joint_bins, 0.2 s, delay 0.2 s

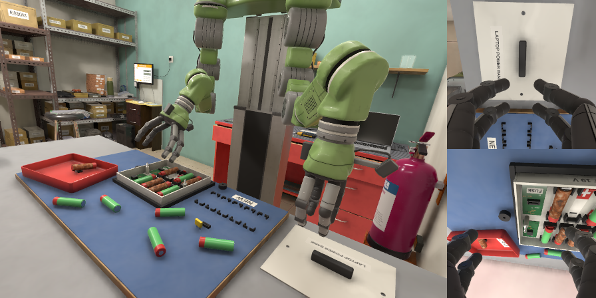R joints -36 -38 53 98 120 105 85, 449 -72 99, 59 -13 -80, 1 99 -15, 115, tips 18 -65 147, 18 66 147, -18 65 147, -18 -65 147. L joints 30 0 53 60 61 -149 -150, 470 424 89, 0 0 -100, 100 -2 0, 31, tips 19 24 147, 18 -24 147, -18 -24 146, -18 24 146. Torso joints 711. Base. Camera 878 488 314, -78 -55 -28, -59 80 9

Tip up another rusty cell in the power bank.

128 123 135 124 129 125 130 233 128 128 128 128 128 128 128 128 128 128 128 128 128 128 128 128 128 128 128 63 128 128 128 128 128 128 128 128 128 128 128 128 128 128 128 128
